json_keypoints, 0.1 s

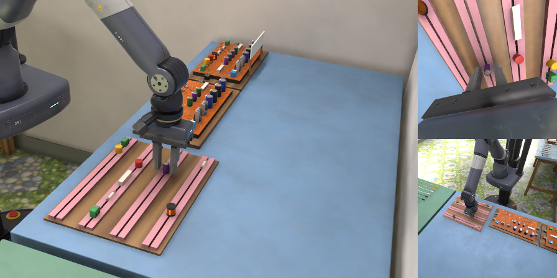R 555 60 28, 0 0 -100, -98 -20 0, 29. Base. Camera 1107 -740 696, -41 75 -52, 85 52 6
{"arm": {"points": [554.8, 61.0, 147.6, 578.3, 65.2, 27.5, 530.8, 55.5, 27.7]}, "base": [0.0, 0.0, 0.000]}

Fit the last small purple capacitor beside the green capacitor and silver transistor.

{"arm": {"points": [554.6, 61.5, 144.4, 578.2, 65.7, 24.4, 530.7, 56.0, 24.5]}}
